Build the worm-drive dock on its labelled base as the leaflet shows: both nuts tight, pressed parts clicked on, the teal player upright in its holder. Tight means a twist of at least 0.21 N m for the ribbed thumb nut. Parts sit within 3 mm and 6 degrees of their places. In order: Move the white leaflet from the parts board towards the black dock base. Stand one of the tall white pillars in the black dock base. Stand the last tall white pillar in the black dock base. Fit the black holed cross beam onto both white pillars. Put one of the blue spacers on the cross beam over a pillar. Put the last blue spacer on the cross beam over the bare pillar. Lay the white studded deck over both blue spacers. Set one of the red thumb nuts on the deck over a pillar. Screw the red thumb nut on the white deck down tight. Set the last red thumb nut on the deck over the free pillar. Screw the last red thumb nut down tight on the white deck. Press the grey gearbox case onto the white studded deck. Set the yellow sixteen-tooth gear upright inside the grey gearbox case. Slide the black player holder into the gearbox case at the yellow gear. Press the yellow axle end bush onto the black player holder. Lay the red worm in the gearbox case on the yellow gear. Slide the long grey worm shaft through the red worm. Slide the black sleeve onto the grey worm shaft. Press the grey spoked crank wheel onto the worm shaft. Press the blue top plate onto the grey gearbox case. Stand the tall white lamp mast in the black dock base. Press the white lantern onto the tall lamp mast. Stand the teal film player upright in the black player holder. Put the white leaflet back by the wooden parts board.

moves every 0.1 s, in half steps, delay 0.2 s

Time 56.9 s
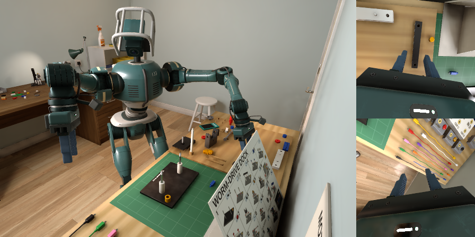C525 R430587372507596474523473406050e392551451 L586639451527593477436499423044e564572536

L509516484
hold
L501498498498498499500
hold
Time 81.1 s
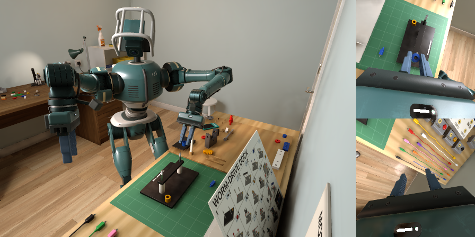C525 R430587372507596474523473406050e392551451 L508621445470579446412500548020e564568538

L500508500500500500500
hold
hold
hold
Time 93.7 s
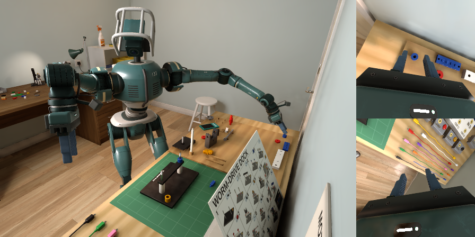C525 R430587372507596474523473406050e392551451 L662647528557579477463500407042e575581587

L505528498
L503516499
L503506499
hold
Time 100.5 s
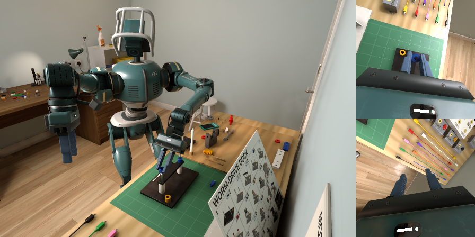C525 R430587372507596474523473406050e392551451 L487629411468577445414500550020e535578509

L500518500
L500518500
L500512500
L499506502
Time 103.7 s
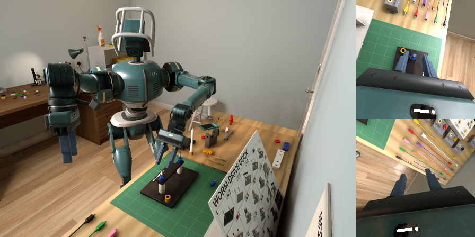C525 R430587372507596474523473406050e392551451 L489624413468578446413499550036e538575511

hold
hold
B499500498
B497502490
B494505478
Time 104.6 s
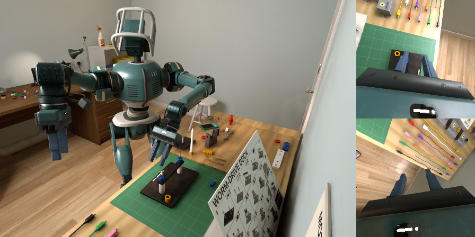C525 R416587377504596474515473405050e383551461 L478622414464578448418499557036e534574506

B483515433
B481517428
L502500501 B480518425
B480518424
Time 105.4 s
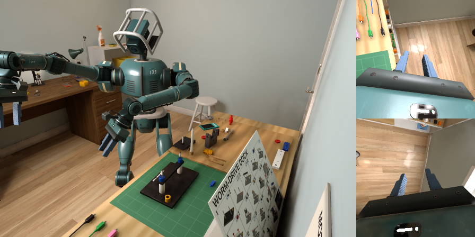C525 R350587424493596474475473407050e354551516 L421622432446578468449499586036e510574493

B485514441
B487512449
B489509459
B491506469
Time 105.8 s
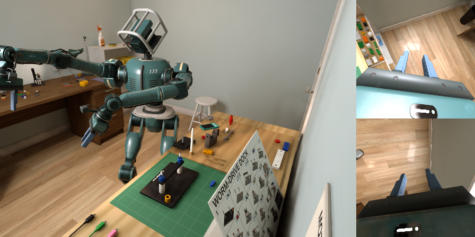C525 R329587451489596475459473413050e350551537 L401622447441578478465500594036e501574490

B495504480
B498502491
hold
hold
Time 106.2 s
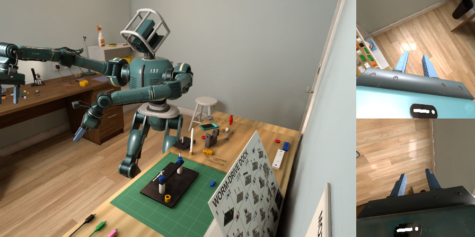C525 R320587468486596477450473418050e349551551 L391622456439578484474500597036e494574490

hold
hold
L524496495504494495516
L550492489507486490500
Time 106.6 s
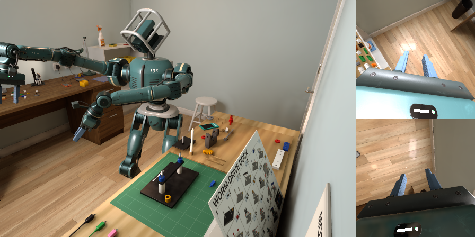C525 R319587469486596477450473418050e349551551 L390622456439578484475499597036e494574490

L581490489507484488500
L603492492510486487500
L615496495509488489500
L616498497507490490500
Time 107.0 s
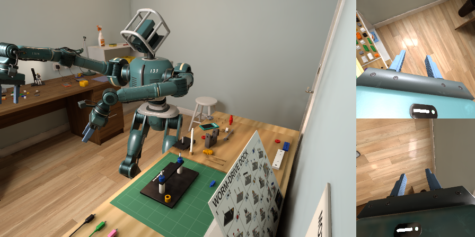C525 R319587469486596477450473418050e349551551 L404620454446583483465497594052e501571489

L616500499506490492500
L616502499506490492500
L617502500506492492500e591488521
L617502502505492493500
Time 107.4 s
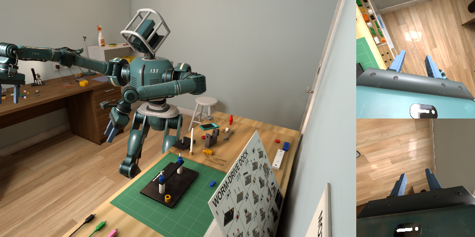C525 R319587469486596477450473418050e349551551 L433620454454587483456495590052e527567490

L616502503505492493500
L617504502505494493500
L615504501505494493500
L614504503505492493500
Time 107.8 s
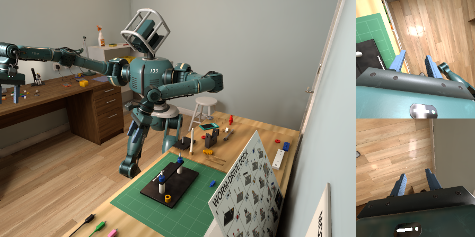C525 R319587469486596477450473418050e349551551 L455620454459589483451494587052e543566495

L614504503505492493500
L616506503505494493500
L615506505505494493500e562510554
L613506505505494493500e558512557
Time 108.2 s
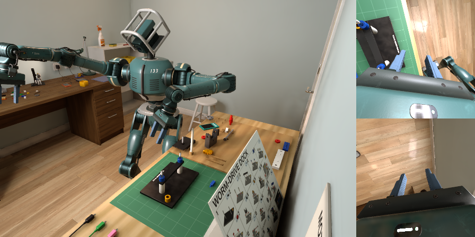C525 R319587469486596477450473418050e349551551 L481621455464592484446494584052e560569504

L613508505505494493500e549516553
L615510505505494493500
L615508505504492495500
L615508505504492495500
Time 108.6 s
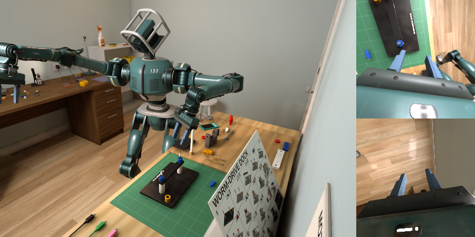C525 R319587469486596477450473418050e349551551 L506623456468594486442493581052e573573517

L614510507503494493500
L614510507503494493500
L614510507505494493500
L614512507505492493500
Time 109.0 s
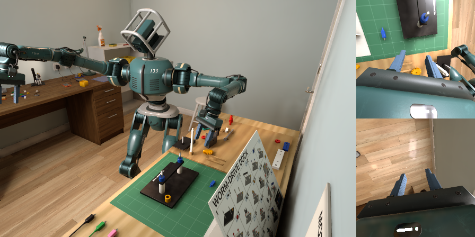C525 R319587469486596477450473418050e349551551 L532625457473595486438493578052e582578529

L614512507503492493500
L614512507503494493500
L614514507505492493500
L613516509505492493500
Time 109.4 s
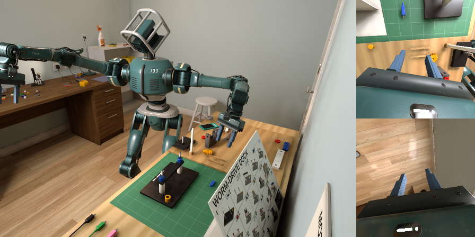C525 R319587469486596477450473418050e349551551 L557627459478597488433494574052e586581537

L613516511505492493500
L613516511503492493500
L615518512504492491500
L615520512506490492500
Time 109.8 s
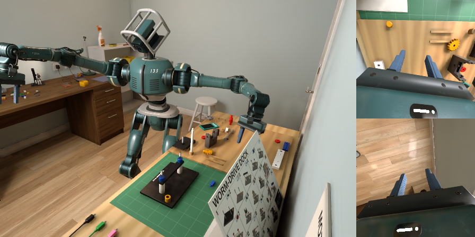C525 R319587469486596477450473418050e349551551 L586631462483598491428494570052e587582541

L612524513506490492500
L610528512507490490500
L607532515507486488500
Re500500500 L597536517508484486500e476494449
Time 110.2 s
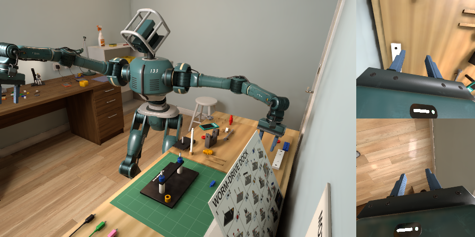C525 R319587469486596477450473418050e349551551 L608636464489599494424495565052e586581538

L572534515508486486500
L545526511505490487500
L521518507503494493500
hold
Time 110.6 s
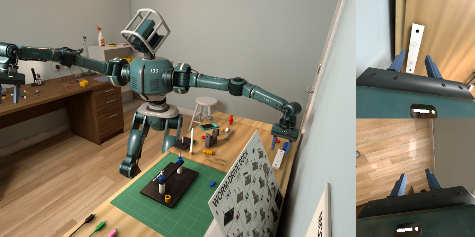C525 R319587469486596477450473418050e349551551 L627644468499600500417499556052e581581527

hold
hold
hold
hold
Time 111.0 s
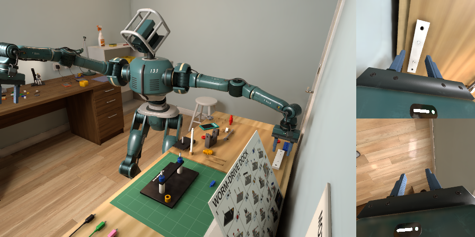C525 R319587469486596477450473418050e349551551 L628644469500600500416500555052e580581526

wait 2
L501516507502498501500
L503530512
L502536510502498501500
L501536507
L499534502
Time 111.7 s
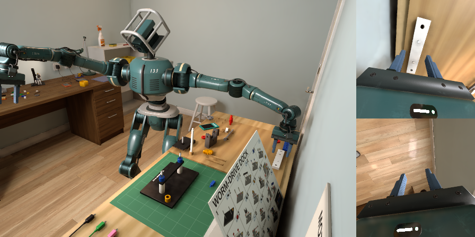C525 R319587469486596477450473418050e349551551 L628648470500600501416499554052e580582526

L500528500
L500516500
L500506500
hold
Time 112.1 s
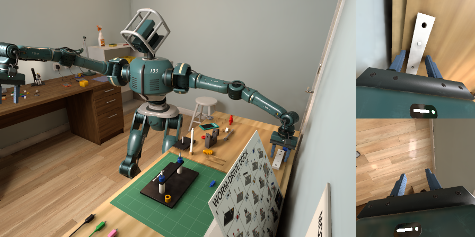C525 R319587469486596477450473418050e349551551 L628655471500600501416499553052e579585525

L500500500500500500460
L500500500500500500460
L500500500500500500460
L500500500500500500460
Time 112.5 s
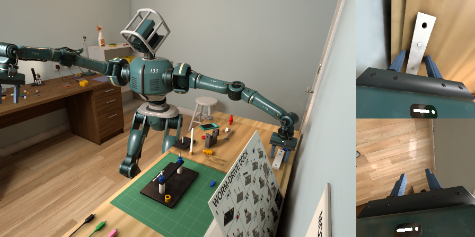C525 R319587469486596477450473418050e349551551 L628656471499600501416499553046e579585525

hold
hold
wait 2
L500480500
L498456499
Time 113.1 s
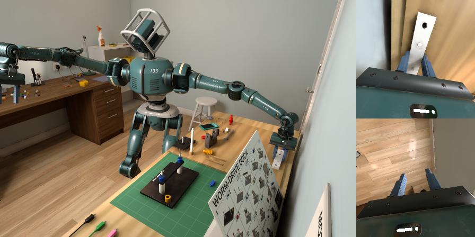C525 R319587469486596477450473418050e349551551 L628656471500600501416499554031e579585525

L488434497
L475422494
L453416487
L432416480500498500500
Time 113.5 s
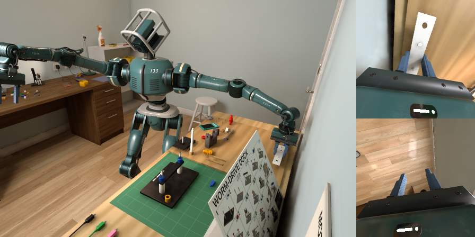C525 R319587469486596477450473418050e349551551 L627647470500600501416499554031e581582528

L417424476
L407436474
L403446472
L398452470
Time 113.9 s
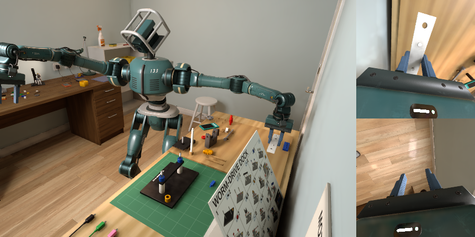C525 R319587469486596477450473418050e349551551 L611627466500600500415500553031e585579535

L396456469
L394462468
L391468469e482478471
L391472469e479474463
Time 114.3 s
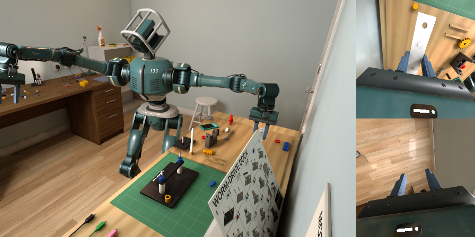C525 R319587469486596477450473418050e349551551 L589617459500600501415500553031e583577531

L392474467e474474459
L390480468
L390484468500498500500
L390488467
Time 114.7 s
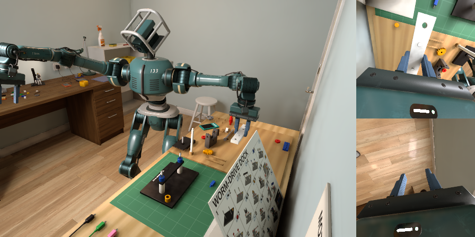C525 R319587469486596477450473418050e349551551 L567611453500600501415500553031e579573524

L389492466
L388494468499500502500
L390500468e443478450
L390504468
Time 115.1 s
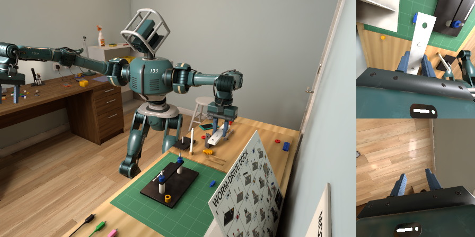C525 R319587469486596477450473418050e349551551 L543608446500600501415500552031e570568513

L390508467
L390516467
L392524467
L398534470
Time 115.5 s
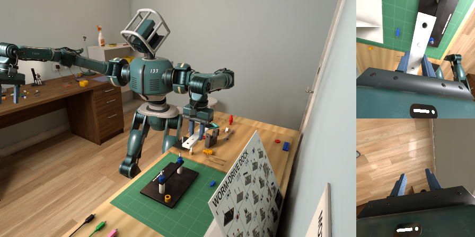C525 R319587469486596477450473418050e349551551 L515610437500600501414499552031e551564499

L413548474498498499500
L434560481
L465558490
L488544497499500502500
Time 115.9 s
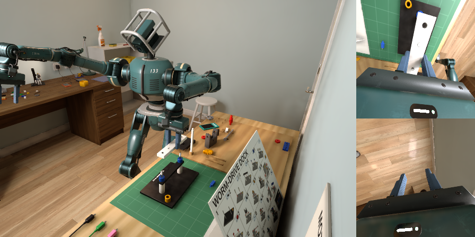C525 R319587469486596477450473418050e349551551 L496617432500600501414500551031e538566493

L498522499
hold
L502500501
L502500501
